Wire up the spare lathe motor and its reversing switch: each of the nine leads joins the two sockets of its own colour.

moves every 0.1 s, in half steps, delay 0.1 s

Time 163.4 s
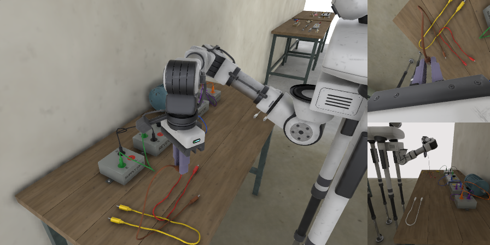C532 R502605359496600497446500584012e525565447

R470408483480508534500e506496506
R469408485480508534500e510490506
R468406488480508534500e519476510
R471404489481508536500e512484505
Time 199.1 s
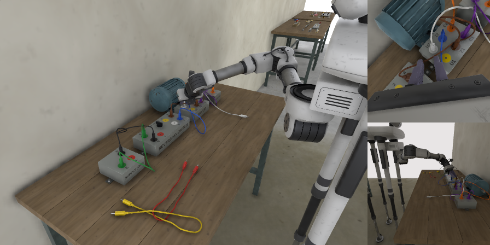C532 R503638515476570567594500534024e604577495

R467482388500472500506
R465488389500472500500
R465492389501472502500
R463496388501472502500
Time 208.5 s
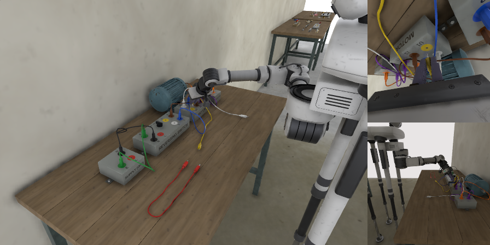C532 R514644525469578554413500451012e623596495

R499500498507500505500
R501500497518502511500
R504500495525502516500
R504498495528500517500
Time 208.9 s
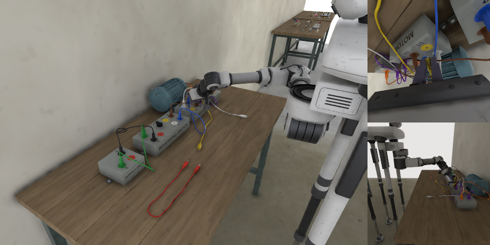C532 R514644525466572560413500451012e624597495

R504498495525500516500
R502498495521500513500
R501500497514500508500
R502500499
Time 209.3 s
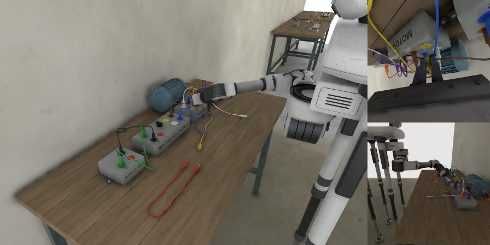C532 R514644523459557571413498451012e628601494

hold
hold
R497500504
R494502506
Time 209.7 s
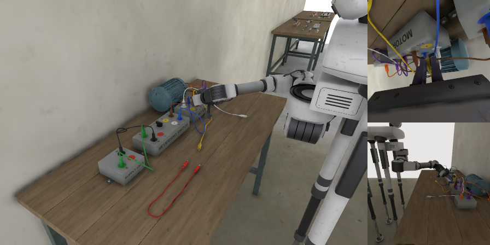C532 R515644523458556572413499451012e629602493

R494506506
R494512506e492512502
R497518504
R498520501
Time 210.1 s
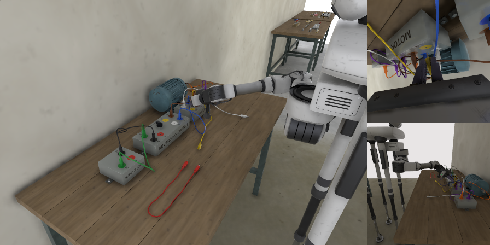C532 R513645525459556572413499451012e627603494

R500516500
R500514500
R500514500
R500518500
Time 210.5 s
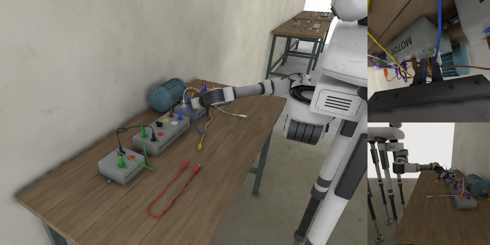C532 R513648525459556572413499451012e627605494

R500524500
R500528500
R500534500
R500538500
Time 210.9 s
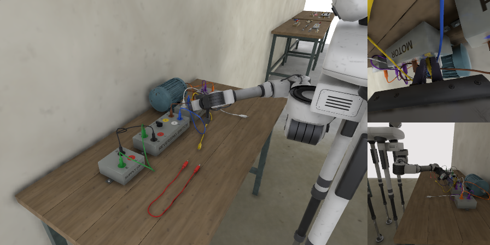C532 R513651525458554573413499451012e627607494

R500534500494500497500
R500532500
R500522500
R500512500
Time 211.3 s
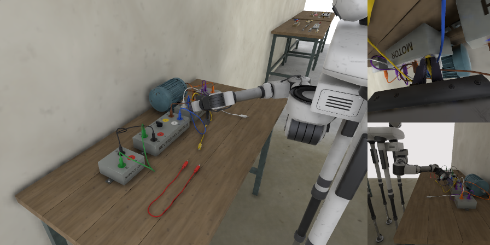C532 R513651525458553573413499451012e627608494

R500504500
R500498500e500496500
R500496500
hold
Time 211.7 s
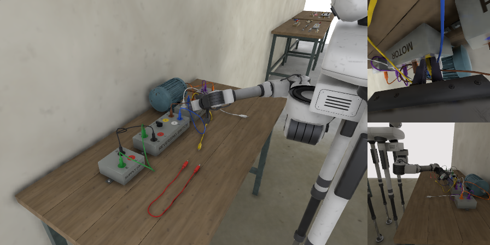C532 R513651525459557571413499451012e627607494

hold
R500496500500500500512
hold
hold
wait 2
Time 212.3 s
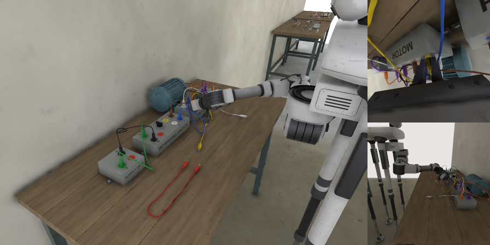C532 R513651525459557571413499451019e627607494

hold
R501502497
R509492483
R516480471
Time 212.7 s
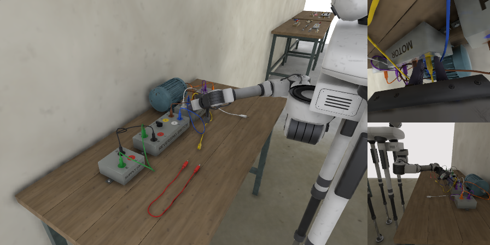C532 R513650524459557571413499451024e627607494

R519474464499502498500
R518474462494504497500
R516476463483508491500
R514480463474510487500
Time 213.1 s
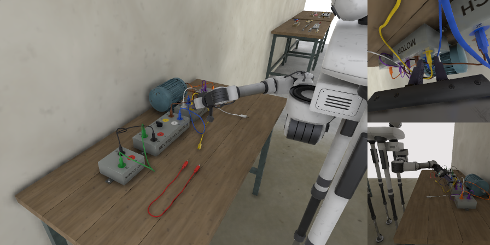C532 R517645517461560570412498452024e629603493

R511482457469512485500
R510484456466514485506e462482510
R508486452466516485500
R508492452464516486500
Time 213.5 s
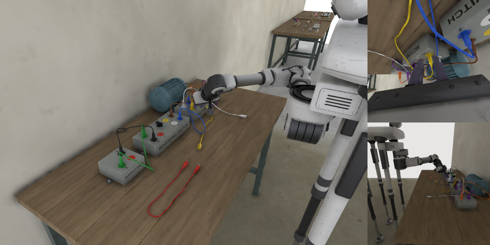C532 R520641508474577558408499461024e624597495

R507496450464516488500
R505496451464514488500
R502500451464514488500
R502502451464514488500e471490505
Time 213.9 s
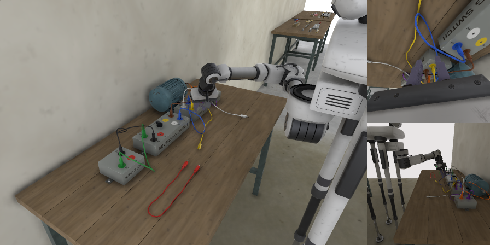C532 R521640498488591538404499472030e617596497

R502504451463516491500e480478502
R502506451464516493500e480490502
R500508450462516494500e484514504
R500512450463514495500
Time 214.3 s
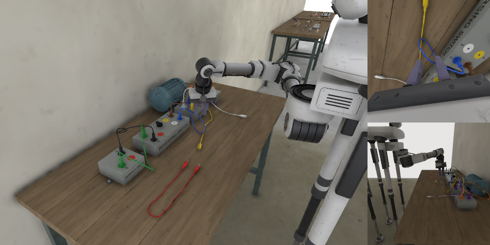C532 R522641488497599514401500484030e612594497

R499514453463514495500
R500514454464516497500
R500516454462516498500
R500518454462514498500
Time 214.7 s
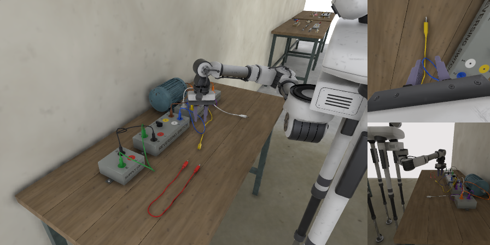C532 R521644478500599488400499495030e610600498

R501522456463514500500
R499526457462516501500
R499530462463516503500
R498532464463516503500
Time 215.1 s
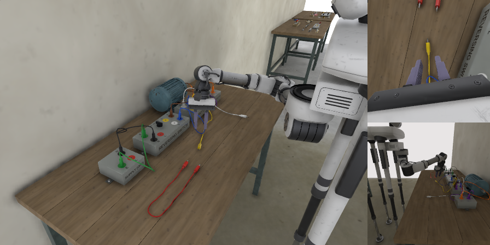C532 R521648468497592462400500506030e611610498

R499536469463514504500
R500538475466514505500
R500538484475510505500
R500532491483508503500
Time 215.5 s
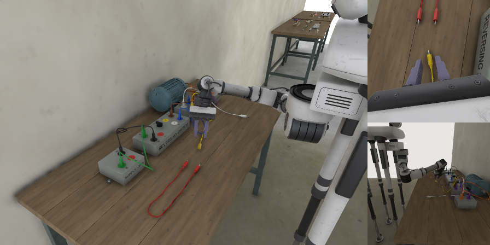C532 R521656462490580441401500517030e616624494

R500520496
R500508500
hold
hold
R498510497500498500491
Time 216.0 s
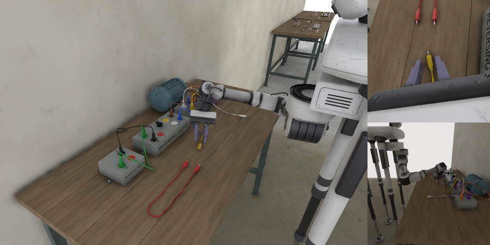C532 R521659462488577437402500519030e618630492

R498520492
R498524492
R500522496
R499516498
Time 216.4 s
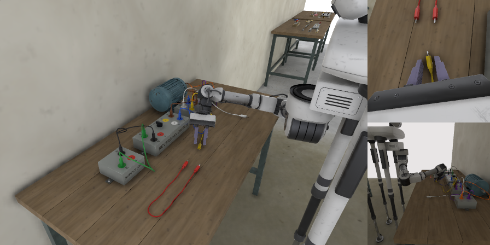C532 R521663460488577437402500518021e617631492

R500510500
hold
R500502500
R500500500500500500479
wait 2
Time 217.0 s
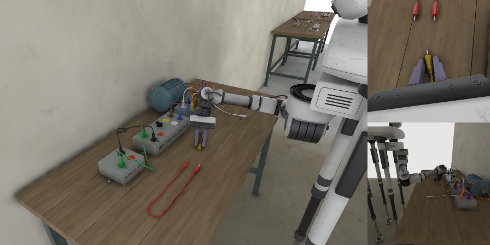C532 R521665460488577437402500518021e617633491

hold
hold
hold
R500496500
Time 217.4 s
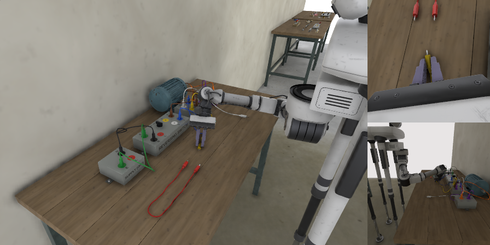C532 R521665460488577437402500518012e617633491

R500478500
R503458498503498501500
R507446496511492499500
R510442494520484498500
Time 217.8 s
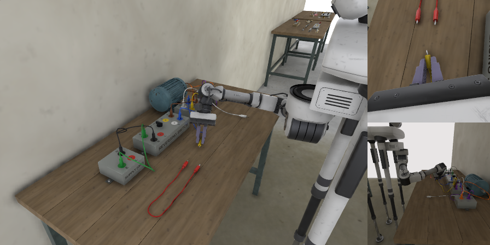C532 R521659460489578438402500518012e617630492

R516438489526478497500
R522436486530476497500
R525434488531476499500
R523434492531476499500
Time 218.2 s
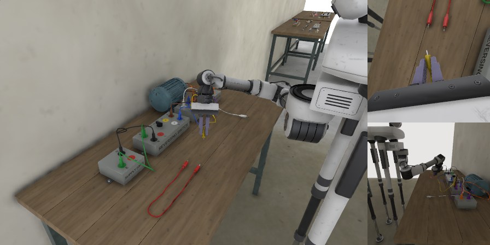C532 R525646458499589454400500502012e614617496

R516432500531476501500e484414509
R507430508531476501500e486394503
R497430515530476504500e488384495
R491432521531476506500e490386487
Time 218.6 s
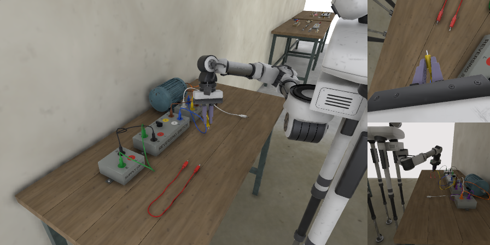C532 R528632459504597475401500485012e611599498

R482438529529476507500e485410485
R471446534529476507500
R458462540530476508500
R451476543529476511500
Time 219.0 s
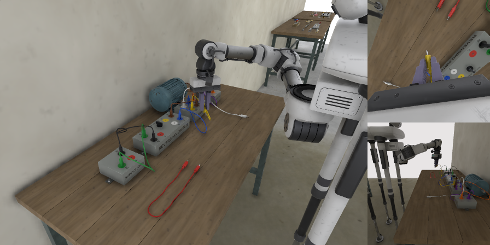C532 R523620465502600496405500468012e607580496

R446488544528476514500
R442496544528476514500
R441498542529476516500
R442498544528476517500
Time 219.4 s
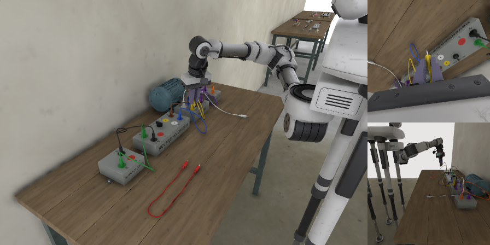C532 R511618474491598516413500451012e601576495

R442498544526476518500
R442498544526476518500
R442500544525476520500
R441502542523476521500
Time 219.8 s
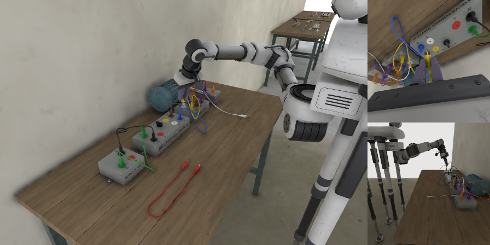C532 R499617483476592531423501437012e598577495

R443510541523478524500
R446522539523478524500
R453538535523476524500
R462550530520476523500
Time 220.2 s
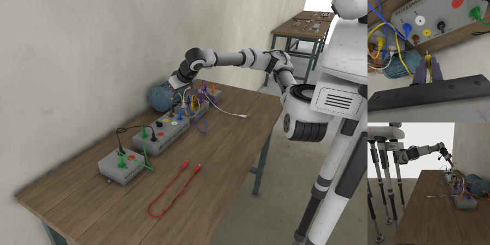C532 R487620491456581539434500425012e599581496

R474558524518478524500
R483560514515480523500
R489562509510484517500e527570503
R491562505506490510500
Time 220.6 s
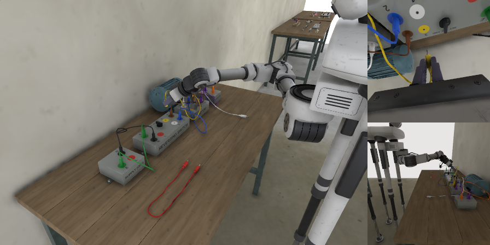C532 R482632495437567540447501415012e605594498

R495558503
R498550501
R501530502
hold
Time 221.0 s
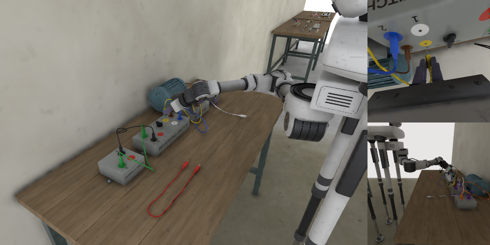C532 R481643496434564539450500414012e607604498

hold
hold
R499502498
R499506498501500502500
R501510497
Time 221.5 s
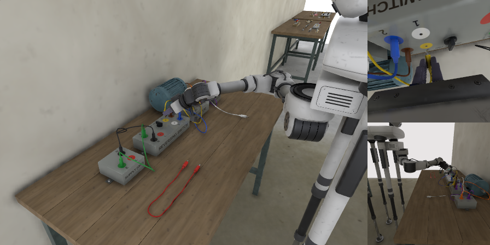C532 R481644496434564539449500414012e607604498

R502512499
R500512500
R500512500
R500516500
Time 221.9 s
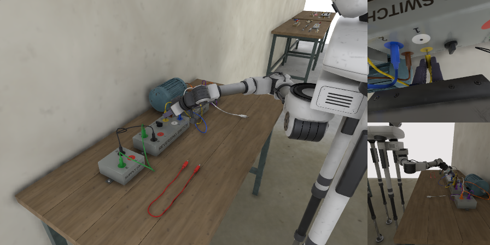C532 R481646496434564539449500414012e608606498

R500518500
R500524500
R500532500
R500534500
